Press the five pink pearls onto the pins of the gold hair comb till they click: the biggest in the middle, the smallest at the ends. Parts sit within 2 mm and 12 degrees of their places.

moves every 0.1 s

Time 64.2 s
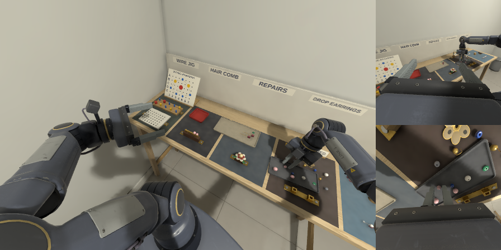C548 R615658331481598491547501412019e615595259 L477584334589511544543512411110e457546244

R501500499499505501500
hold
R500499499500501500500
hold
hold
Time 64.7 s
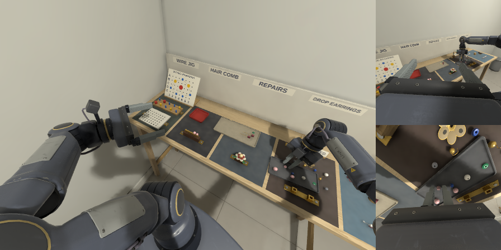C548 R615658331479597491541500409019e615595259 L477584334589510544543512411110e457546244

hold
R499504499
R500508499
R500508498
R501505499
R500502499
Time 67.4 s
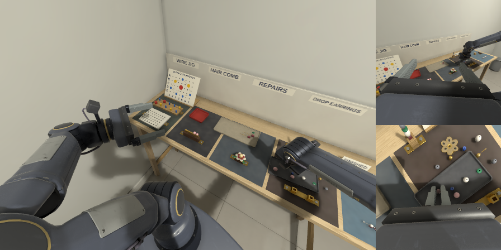C548 R615659331538590522547502412011e613576249 L477584334589510544543512411110e457546244

R498498499509498483500
R499498499509499483500
R499499499509499483500
R499500499509499483500e492502513
R499500499509498483500
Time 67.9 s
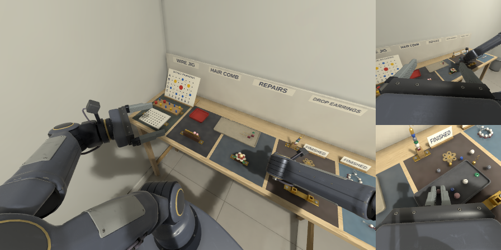C548 R614659331564567538550501414011e608572253 L477584334589510544543512411110e457546245

R499500499508498485500
R499500499507499487500
R499500499506500490500
R499500499504500493500
R500501499502499496500
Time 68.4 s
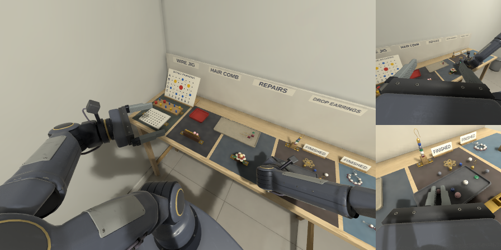C548 R614659331574550545552500415011e605576259 L477584334589510544543512411110e457546244

R500501499501500498500
R500502499
R500502499
hold
R500500499
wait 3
R500500499500500500507
hold
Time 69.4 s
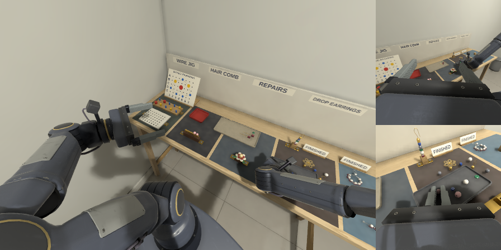C548 R614660331575548545552500415011e605577261 L477584334589510544543512411110e457546245

hold
hold
hold
R500496499
R500494499
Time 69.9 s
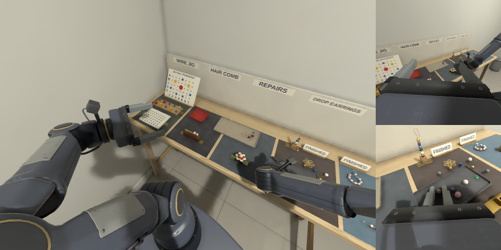C548 R614660331575549545552500415018e605576260 L477584334589510544543512411110e457546244

R500493499
R499495500
R499496500
hold
hold
hold
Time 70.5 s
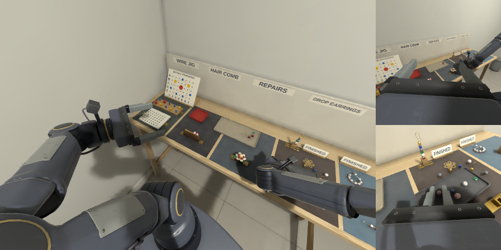C548 R614658331575549545552500415018e604575260 L477584334589510544543512411110e457546245

R501499499499500502500
R501499499497500505500
R501499499496500508500
R500499499494500510500
R500499499492501513500
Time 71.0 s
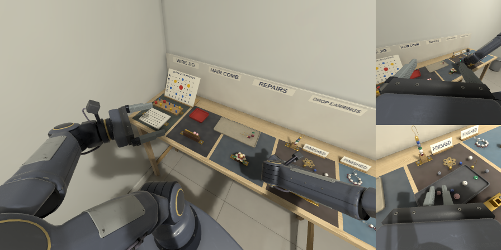C548 R614658331569559542552500414018e606573256 L477584334589510544543512411110e457546245

R500499499492501515500
R501499499492501516500
R501499499491501516500
R500499500491501516500
R499499500491500516500
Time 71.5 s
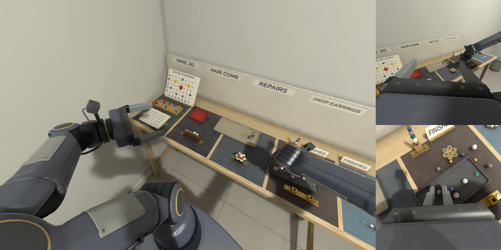C548 R614657331548583528550501413018e609572250 L477584334589510544543512411110e457546245

R500499499491500516500
R500500499491501516500
R500500499491501516500
R500501499491501516500
R500500499491501516500
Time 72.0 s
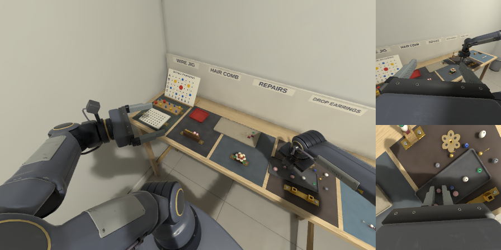C548 R614658331521597513548501412018e614577249 L477584334589510544543512411110e457546245

R499500499491501516500
R499500499491500516500
R500501499491500516500
R500501499491501516500
R499501499491501515500
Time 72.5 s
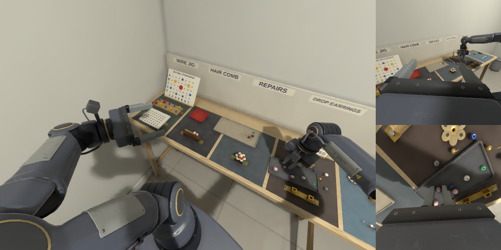C548 R614658331493600497547501412018e616588254 L477584334589511544543512411110e457546244

R499501499492501513500
R499500499493501511500
R499500498495501509500
R499500499497500506500
R500500499498500504500
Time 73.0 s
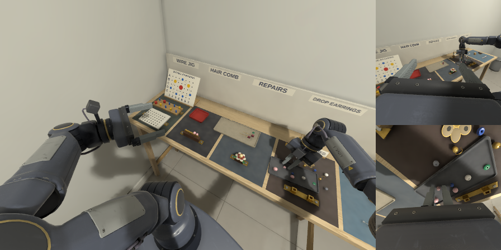C548 R614659331476596488546500411018e614596261 L477584334589510544543512411110e457546244

hold
hold
R500500499500500500500
hold
hold
R499503499
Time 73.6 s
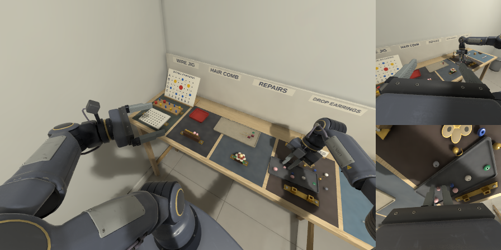C548 R614659331475596487546500411018e614597262 L477584334589510544543512411110e457546244

R499507498
R499508498
R500505499
hold
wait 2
R499500499500500500492
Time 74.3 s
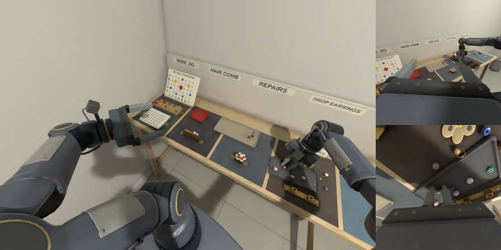C548 R614662331475596487546500411018e615598262 L477584334589510544543512411110e457546244

hold
hold
hold
R500499499500500500497
R500498499
R500497499501500499500
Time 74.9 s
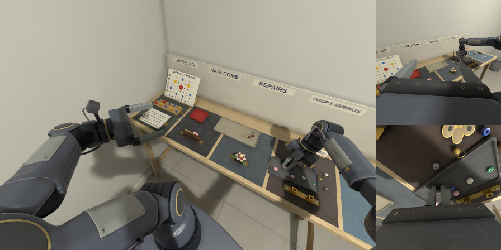C548 R614661331475596487546500411011e614598262 L477584334589511544543512411110e457546244

R499496499502500496500
R499495499504500493500
R499496499506499491500
R501497499507499488500
R501498499508500486500
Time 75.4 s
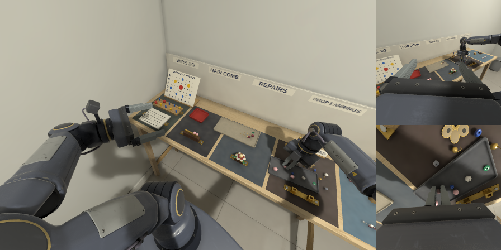C548 R614660331488599494547500412011e616591257 L477584334589510544543512411110e457546244

R500497500509500484500
R500497500509499483500
R499497500510499483500
R499497499510499484500
R499498499509499484500
